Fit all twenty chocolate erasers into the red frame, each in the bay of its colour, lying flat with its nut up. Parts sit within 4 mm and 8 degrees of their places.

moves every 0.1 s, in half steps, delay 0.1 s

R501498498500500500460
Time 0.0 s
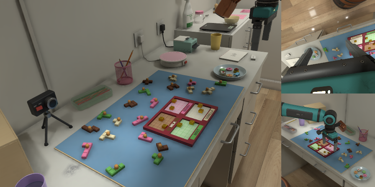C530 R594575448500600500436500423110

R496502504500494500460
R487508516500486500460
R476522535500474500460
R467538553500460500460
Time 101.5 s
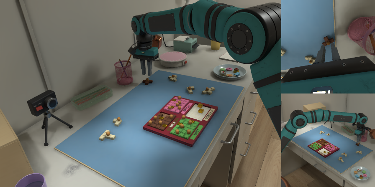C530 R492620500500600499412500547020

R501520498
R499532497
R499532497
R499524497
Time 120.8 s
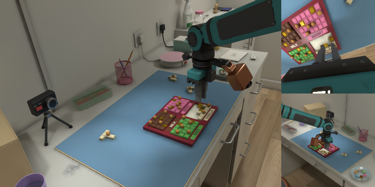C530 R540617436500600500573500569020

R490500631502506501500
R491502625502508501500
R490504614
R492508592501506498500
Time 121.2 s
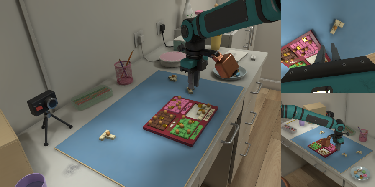C530 R538618462500600499576501565020

R494510564
R497508537
R499504515502502501500
hold
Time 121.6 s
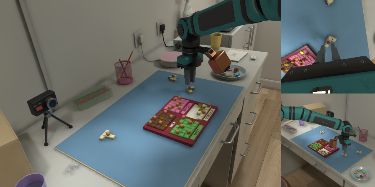C530 R538620471501600499577500564020

hold
hold
R501512498
R501526498
R501534498
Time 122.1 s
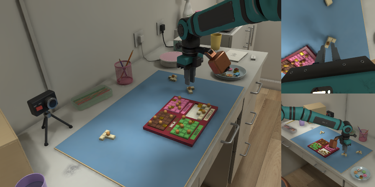C530 R538621471500600500577500564020

R501528498
R500518496
R500510496
hold
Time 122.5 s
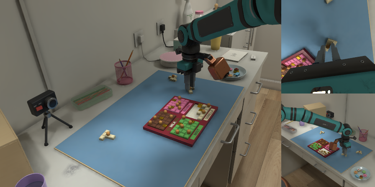C530 R538627471500600500577500564020

R501498498500500500480
hold
hold
hold
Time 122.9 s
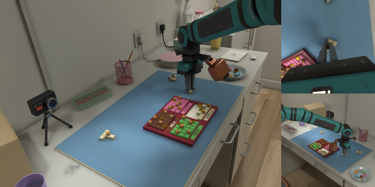C530 R538627471500600500577500564010

hold
R501484498
R499470497502498501500
R498454490502496501500
R498448477500490500500
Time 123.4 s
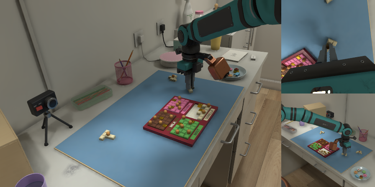C530 R538624471500600500577500564010

R493454447500476500500
R489468416500460500500
R483482386500444500500
R484488371500436500500
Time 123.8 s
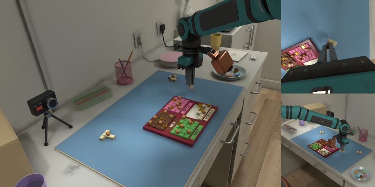C530 R536617461500600500564500577010

R482494363500432500500
R483498361500432500500
R483502370500436500500
R486502385498444499500
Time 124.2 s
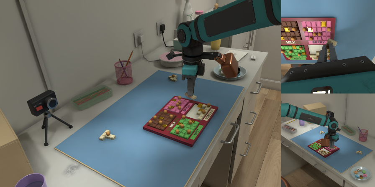C530 R533617436500600501526499597010

R490504414498458499500
R492504440498472499500
R496502469499486502500
hold
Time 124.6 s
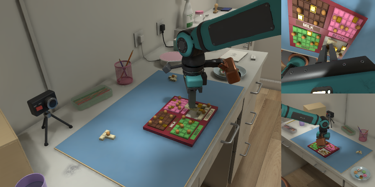C530 R531618421500600500501500600010

hold
R503498499500500500500
hold
hold
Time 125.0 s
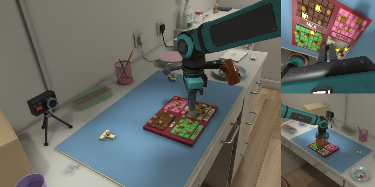C530 R531618421500600500500500600010

hold
R501510498
R501524498500498500500
R501530498
R501526498
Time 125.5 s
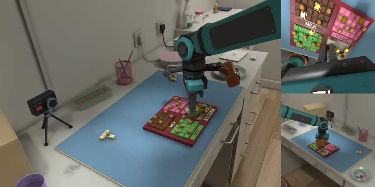C530 R531622421500600499499501600010

R501520498
R499516497
hold
hold
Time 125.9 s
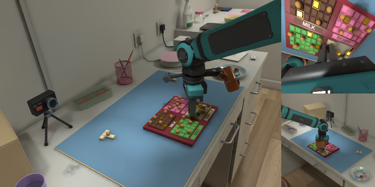C530 R531625421500600500499500600010

R501498498
hold
hold
R501500498500500500510
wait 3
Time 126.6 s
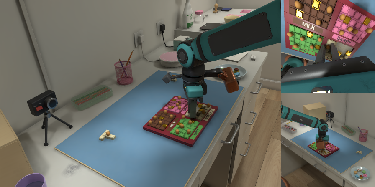C530 R530625421500600499499500600020

R501488498
R501476498
R496464498
R488460496500502500500
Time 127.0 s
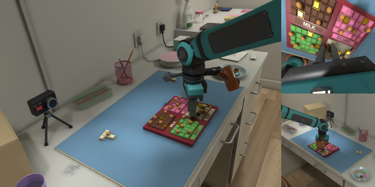C530 R531623421500600500499500600020

R467464490500504500500
R437474482500508500500
R407484476500510500500
R383490470500512500500
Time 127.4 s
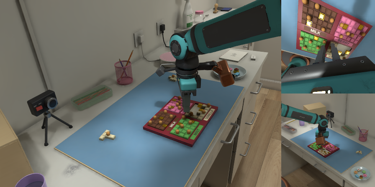C530 R523618419500600500502500600020

R371496466500514500500
R368496465502514501500
R366498464501514503500
R366498464499514502500
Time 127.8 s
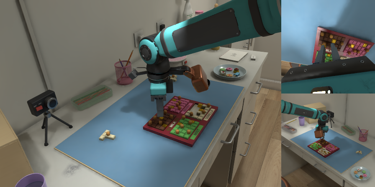C530 R496617413501600501512499599020

R366498464499514502500
R365500466499514502500
R371502466499514502500
R383506470499512502500
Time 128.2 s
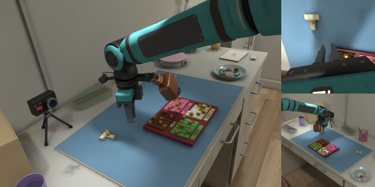C530 R475617407501600500520500598020

R405510475499510502500
R431510481499508502500
R461508489
R482504495
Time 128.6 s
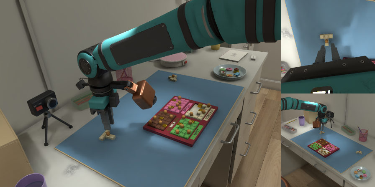C530 R457619403501600500527500596020

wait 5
R503498499
hold
hold
hold
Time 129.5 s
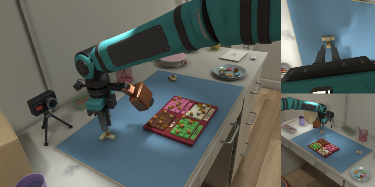C530 R457620403500600500526500596020

R502514501
R502528501
R502534501
R503528499
R503520499
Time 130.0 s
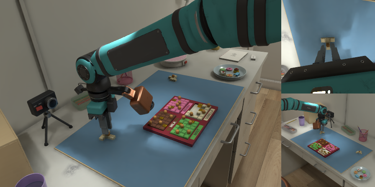C530 R457624403500600500526500596020

R503512499
hold
R501498498500500500480
hold
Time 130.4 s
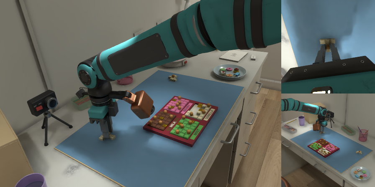C530 R457627403500600500526500596018

hold
hold
R502496501
R502486501
R503472499
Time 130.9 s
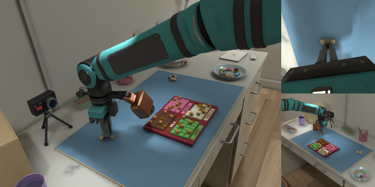C530 R457627403500600500526500596010

R508456502
R520446505502502501500
R549454518
R578468528500504500500
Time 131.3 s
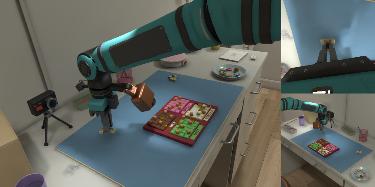C530 R460618405500600500527500596010

R604484539500506500500
R621490545500508500500
R629494547500508500500
R630496548501506498500
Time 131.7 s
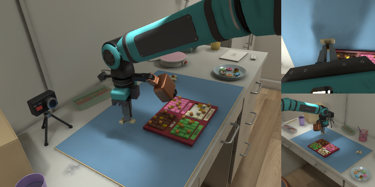C530 R481617412499600500531501595010

R630498548501506498500
R630498548501508498500
R630498548501508498500
R630498548501508498500
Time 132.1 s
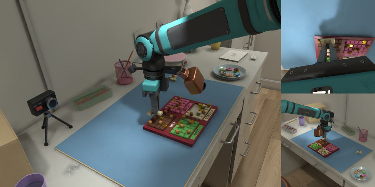C530 R502617420499600500535501594010

R629498547501506498500
R629498547501506498500
R619502544501506498500
R606502538501506498500
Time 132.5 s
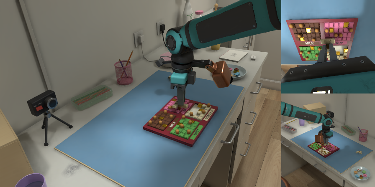C530 R528617430499600499539501592010

R580504529501506498500
R555504519
R529504510
hold
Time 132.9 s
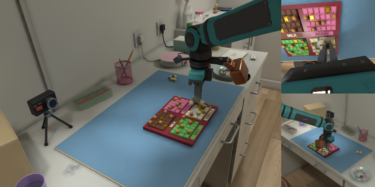C530 R539618434499600499541501591010

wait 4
R499496497
R497496496
hold
hold
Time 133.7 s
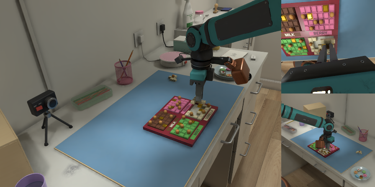C530 R540618434500600500541500591010

hold
R502512496
R502526496
R501530498
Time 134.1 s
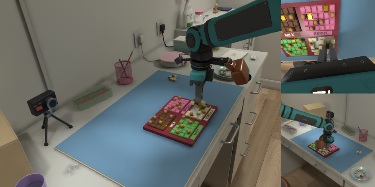C530 R540620434500600500541500591010

R501524498
R501518498
R501516498
hold
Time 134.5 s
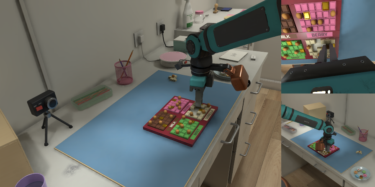C530 R540625434500600500541500591010

hold
hold
R499500497500500500510
hold
hold
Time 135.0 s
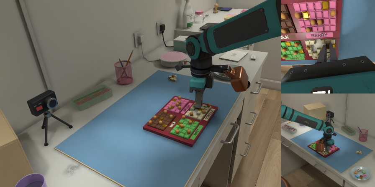C530 R540625434500600500541500591011

hold
R501488498
R501476498
R501464503
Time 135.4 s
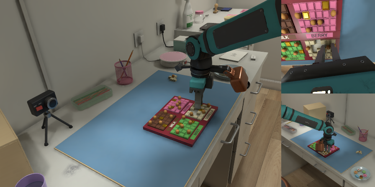C530 R539625434500600499541501591020

R497460510
R491464536
R483474570
R476484606
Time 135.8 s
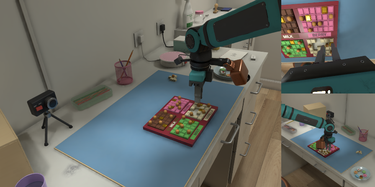C530 R539619437500600500541500591020

R469492632500502500500
R467496645
R466498648
R466498648503502499500
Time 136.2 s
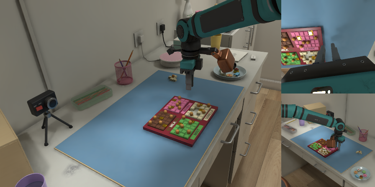C530 R533617463500600499542501591020

R465498650
R466502644502502501500
R469506632
R475510608502502501500
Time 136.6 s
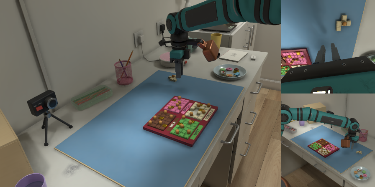C530 R527618490500600499543501590020

R482510576
R489508544
R495502518
hold
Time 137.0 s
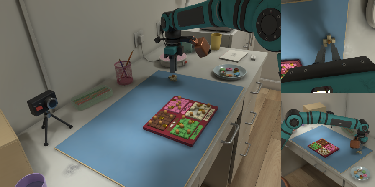C530 R524620503500600499544501590020

hold
hold
R499512497
R499528497
R499534497
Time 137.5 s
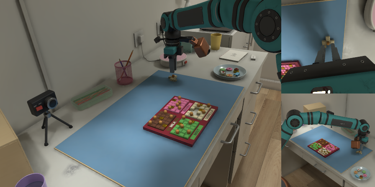C530 R524621504500600500544500590020

R501530498
R501518498
R501510498
hold
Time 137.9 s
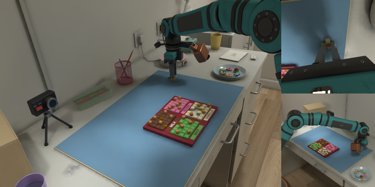C530 R524627504500600500544500590020

R499498497500500500480
hold
hold
hold
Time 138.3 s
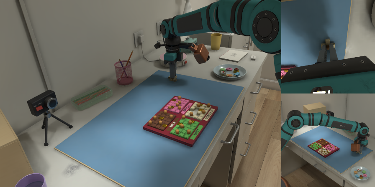C530 R523627504500600500544500590010

R501494498
R501484498
R502470496
R501454489
R503446477
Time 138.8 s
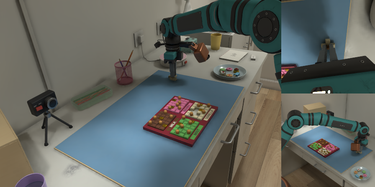C530 R524624504500600500544500590010

R506454447
R513466417
R517480386500498500500
R521488369
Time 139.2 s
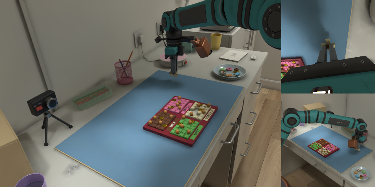C530 R525617493500600500544500590010

R523494361500498500500
R522496359
R522496359
R522496359
